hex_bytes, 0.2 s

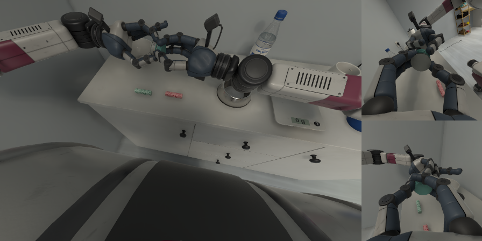R -48 201 324, -92 -3 40, 40 -3 92, 30, tips 0 -21 143, 23 -11 138, 0 27 146, -23 22 147. L -76 214 340, 95 7 -29, -28 53 -80, 27, tips 0 21 143, 23 -18 146, 0 -24 145, -23 -88 140. Camera 405, 0 89 46, 100 0 0

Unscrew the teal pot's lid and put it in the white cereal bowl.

800800800800800800E308008008008008008008008008008008008007E980E7F78047FB6F0E7F800800800800800800800800800800813806
